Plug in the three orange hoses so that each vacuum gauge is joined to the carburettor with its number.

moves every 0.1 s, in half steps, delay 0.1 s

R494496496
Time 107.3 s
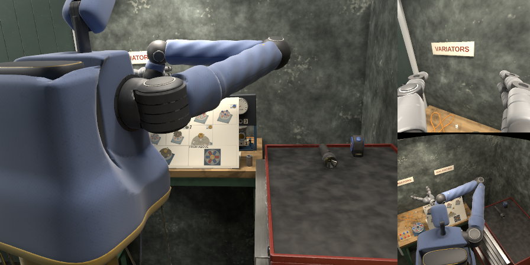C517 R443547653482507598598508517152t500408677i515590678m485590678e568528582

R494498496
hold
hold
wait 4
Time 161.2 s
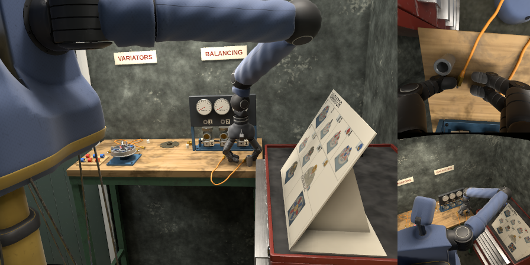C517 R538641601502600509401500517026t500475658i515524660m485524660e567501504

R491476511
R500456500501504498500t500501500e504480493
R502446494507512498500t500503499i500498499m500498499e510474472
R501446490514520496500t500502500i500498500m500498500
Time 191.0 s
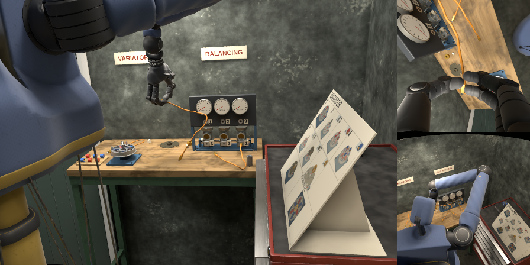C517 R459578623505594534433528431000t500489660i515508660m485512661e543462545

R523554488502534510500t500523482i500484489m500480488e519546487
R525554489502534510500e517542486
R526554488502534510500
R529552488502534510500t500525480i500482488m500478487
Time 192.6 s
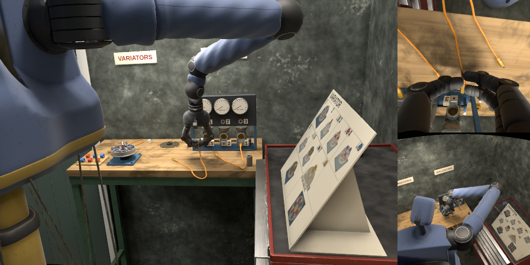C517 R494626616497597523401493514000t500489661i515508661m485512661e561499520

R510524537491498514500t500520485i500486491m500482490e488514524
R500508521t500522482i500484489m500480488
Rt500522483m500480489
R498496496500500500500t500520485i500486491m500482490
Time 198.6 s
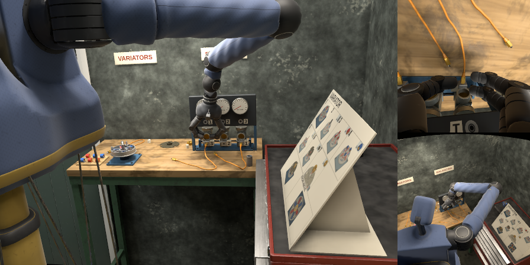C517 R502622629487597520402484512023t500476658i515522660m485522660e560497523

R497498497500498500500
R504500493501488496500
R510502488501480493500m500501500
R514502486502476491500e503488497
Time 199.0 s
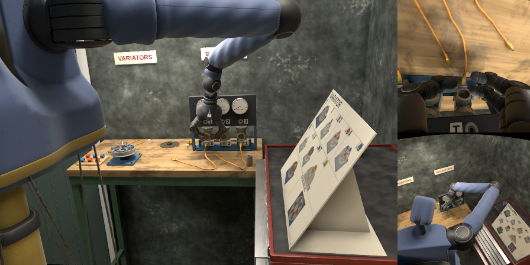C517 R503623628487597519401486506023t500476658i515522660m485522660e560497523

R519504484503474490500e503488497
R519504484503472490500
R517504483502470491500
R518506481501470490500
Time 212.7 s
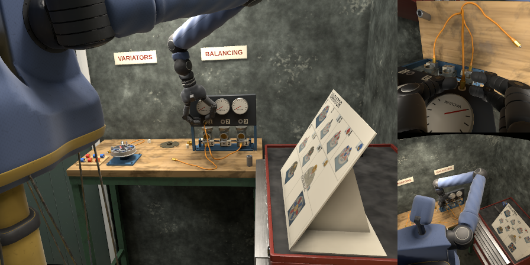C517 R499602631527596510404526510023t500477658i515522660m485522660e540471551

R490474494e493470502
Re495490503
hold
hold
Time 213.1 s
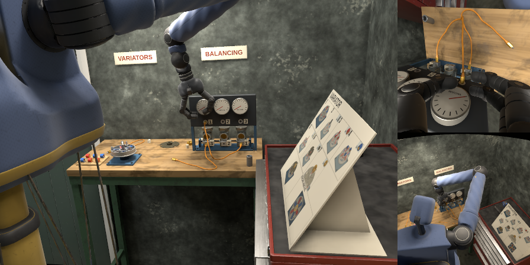C517 R497596630527596510404526510023t500477658i515522660m485522660e539464551

R487500484500490506500
R475504468501478508500
R468510460502472510500
R464516462504470511500
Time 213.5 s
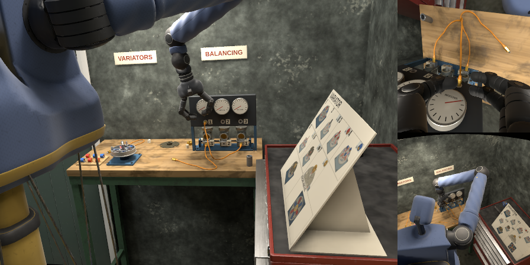C517 R495597627523597512403523503023t500477658i515522660m485522660e542465547

R462526471504468508500
R460534482502468507500
R459538489500468506500e513532490
R459542489498466506500e507530498
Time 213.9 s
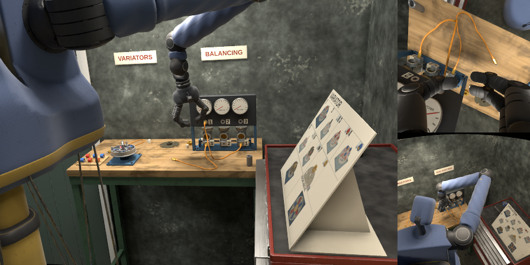C517 R487603621513597519404517479023t500477658i515522660m485522660e548470542

R462542489495466506500e502526501
R463542488495468506500
R463538488496470507500
R462536486497470510500
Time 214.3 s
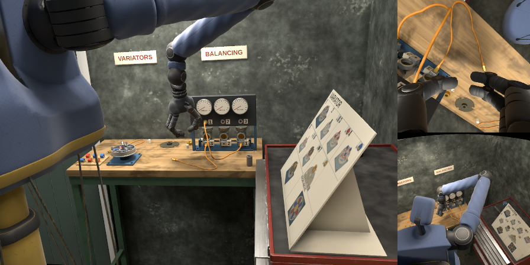C517 R479613619504598518412512455023t500477658i515522660m485522660e547476543

R463538482497468513500
R464538480497470513500
R467532483498478512500
R475526487499484510500
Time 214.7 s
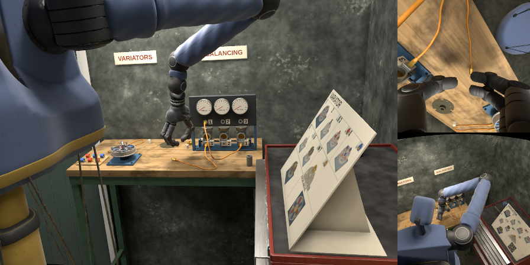C517 R470622615492599515424504435023t500477658i515522660m485522660e549483542

R485512493
R494502498500498503500
R497498497e503498497
hold
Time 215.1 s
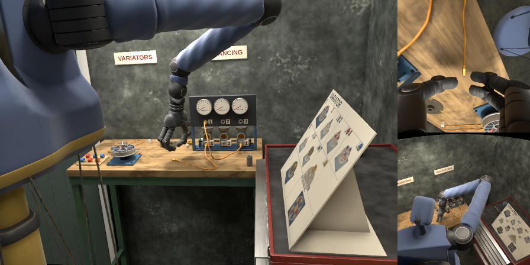C517 R467626613487598513429500430023t500477658i515522660m485522660e550487541

hold
hold
R500516497498498499500
R501536496497494495500
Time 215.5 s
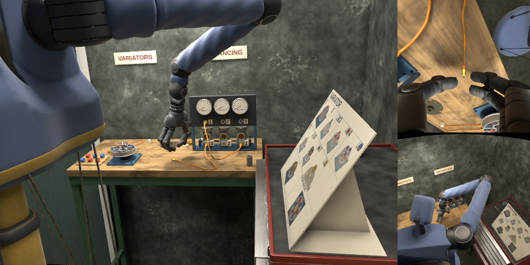C517 R467626613486598513429500430023t500477658i515522660m485522660e550486541

R501544496497492495500
R500542497497492495500
R501536496
R500524497
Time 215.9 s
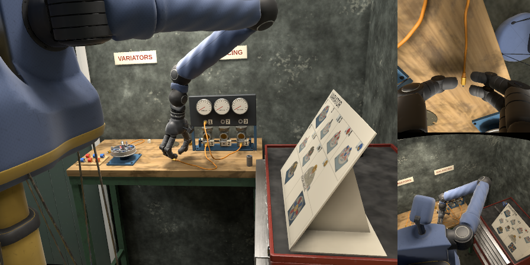C517 R468635612489599510433500426023t500477658i515522660m485522660e547492545

R497520497e495512506
R497518497e494510508
R497510500e497508503
Re503506497
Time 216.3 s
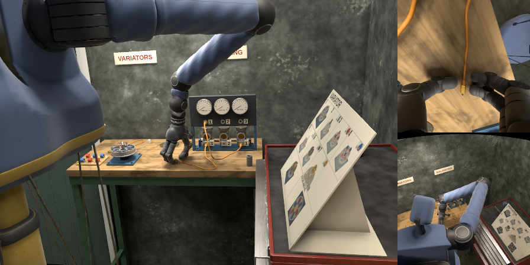C517 R468641612489599510433500426022t500477658i515522659m485522660e546494546

Rt500505500i500496501m500495500
hold
Rm500495500
Rt500503500i500497502m500495500
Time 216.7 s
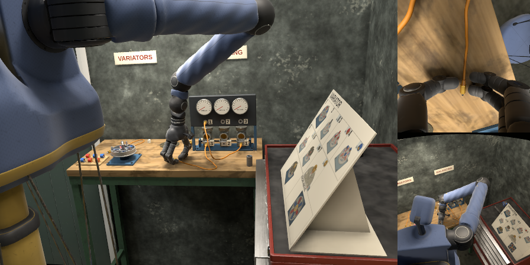C517 R468641612489599510433500426016t500480658i515519658m485519660e546494546

Rt500503500i500497502m500495500
Rt500503500i500497502m500495500
Rt500504500i500497502m500495500
Rt500504500i500497502m500495500
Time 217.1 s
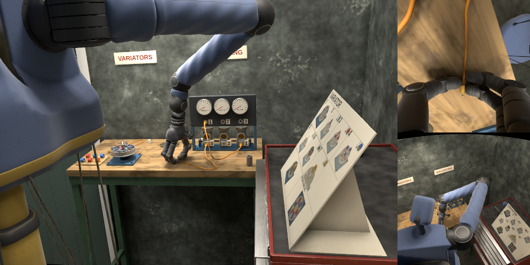C517 R468641612489599510433500426008t500484659i515515659m485513660e546494546

Rt500499500i500497502m500499500
Ri500497502
Ri500496501m500501499
Ri500496501
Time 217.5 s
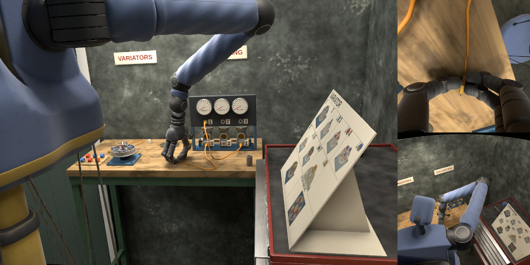C517 R468641612489599510433500426004t500484659i515511659m485511661e546494546

Ri500496501
Ri500497501
Ri500497501
Ri500496501
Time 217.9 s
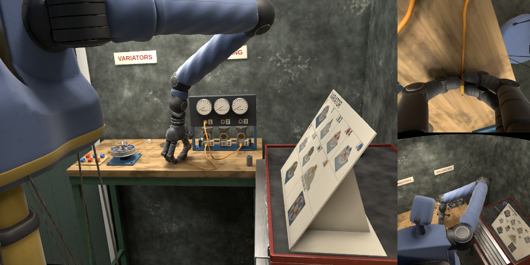C517 R468641612489599510433500426004t500484659i515507659m485512660e546494546

hold
Rt500501500i500500501
Rt500503499m500498499
Rt500505498i500499500m500497499
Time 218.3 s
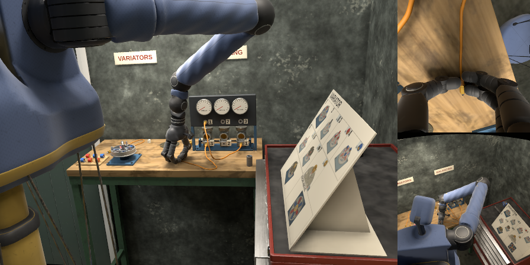C517 R468641612489599510433500426003t500483659i515505659m485512660e546494546

Rt500506497i500498499m500496498
Rm500496498
R498496499i500497499
R498488499
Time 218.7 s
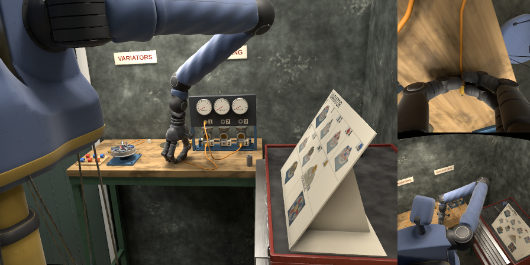C517 R468641612489599510433500426001t500485658i515506659m485512660e546494546

R498480499i500497499
R496474499t500502499i500498499m500498499
R496472499
R497470500
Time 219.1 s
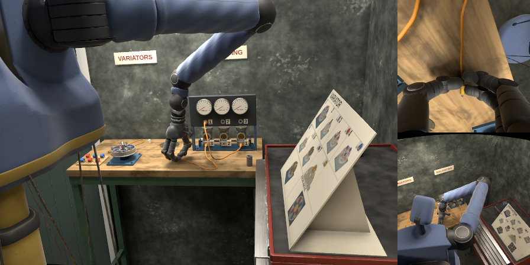C517 R468638612489599510433500426001t500486658i515506660m485512660e546492546

R497476500i500498499
R498488499
R498496499
hold
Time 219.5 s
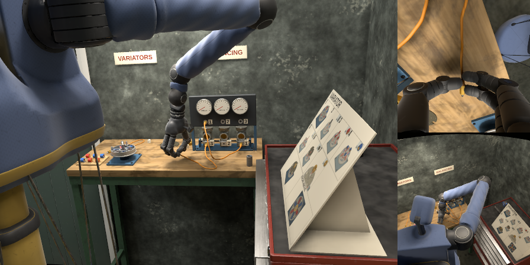C517 R468633612489599510433500426001t500486658i515507660m485512660e547490545

hold
R508476496506502492500t500504498i500496498m500496498
R519454495513506485500t500508496i500493496m500493496
R525442495517514483500t500511494i500491495m500491495e510462485
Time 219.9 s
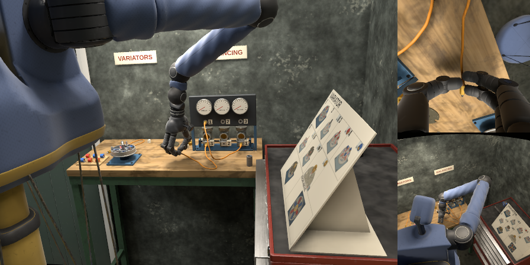C517 R470630612493599513432505427001t500486658i515506660m485512660e547488544

R525442495519522484500t500512494i500491495m500490495e512464479
R528440495520526488500e517464470
R531438494519526493500t500514492i500488493m500487494
R541430498513528497500t500516489i500486491m500485492
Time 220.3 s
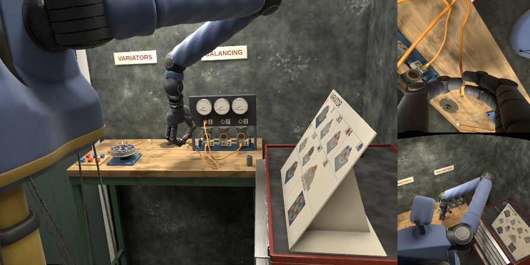C517 R477617611506596528422522441000t500487658i515506660m485511660e550480539

R549428497507532501500t500518488i500484490m500483491
R561430496505534504500t500521485i500482488m500481489e529462441
R569438495503534505500t500523484i500481487m500480488e530466436
R576448493503532505500t500523483i500480486e531474429
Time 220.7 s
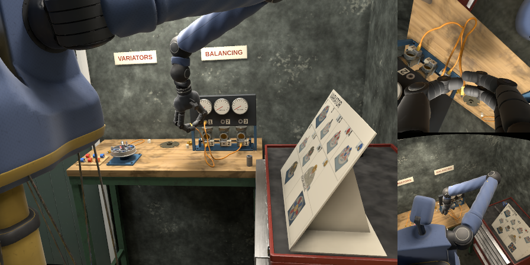C517 R490602611512594531410523463000t500487659i515505660m485511660e556471528

R583458494503532505500t500520486i500483488m500481489e528488432
R587470492503534505500t500517488i500485490m500484491e527498434
R590478495503534503500t500514491i500488492m500487493e523500441
R586496494499534502500t500511493i500490494m500489494e516504459
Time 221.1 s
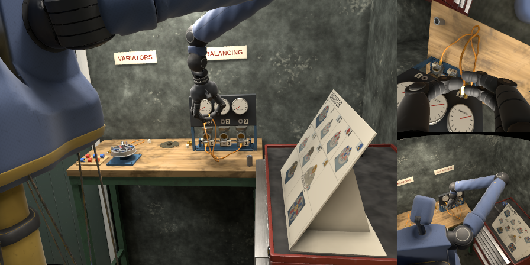C517 R510594609515594530403519488000t500488659i515505661m485511661e562467513

R585508496494532500500e507506482
R581520497490532497500t500513492i500489493m500488494e502508501
R577530499490530494500e493516523
R562538516488520490500t500515490i500487491m500486492e484518550
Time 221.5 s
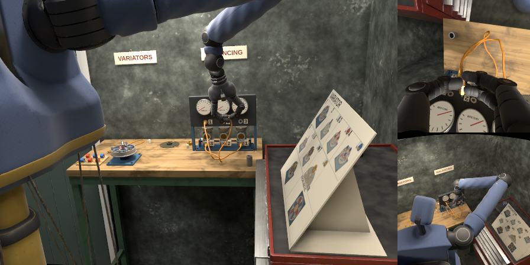C517 R529598608521595521403519512000t500487659i515505661m485511661e564467509

R547542531486510486500t500517488i500485490m500484491e471516578
R525534539487504484500t500520487i500483489m500483490
R506522534492500488500t500522484i500482487m500481488
R497508519495500493500t500524483i500480486m500479487
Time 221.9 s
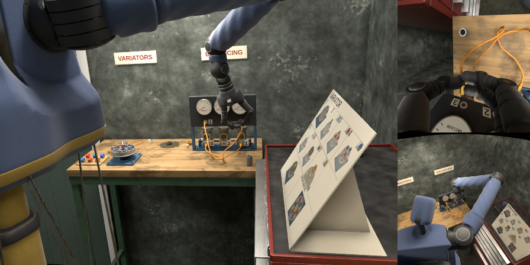C517 R539606615531595510406529517000t500488659i515505661m485511661e559470522

Rt500522483m500480487
Rt500519486i500483489m500482489
Rt500516489i500486491m500485491
Rt500513491i500489493m500487493
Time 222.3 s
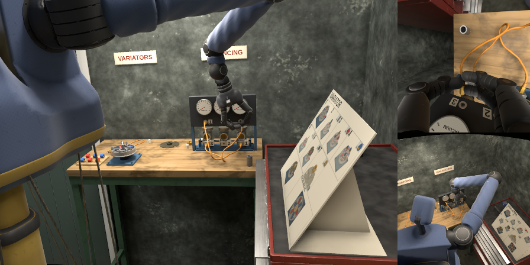C517 R539607616532594509406531516000t500488659i515505661m485511661e556471527

Rt500512493m500488494
Rt500512492
hold
R498496506502498501500
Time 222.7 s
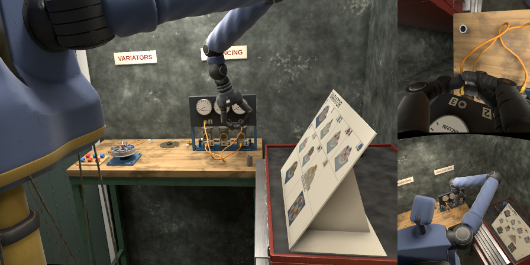C517 R539607616532594509406531516000t500487660i515505661m485510661e556471527

R499494517502498507500
R499496523501498511500
R498496521501498508500
R497498519
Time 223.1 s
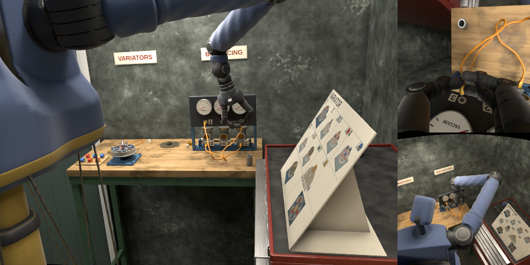C517 R539607620527596510404525515000t500487660i515505661m485510661e557472526

R497500513502500501500
R498500509
R501498508
R499496507
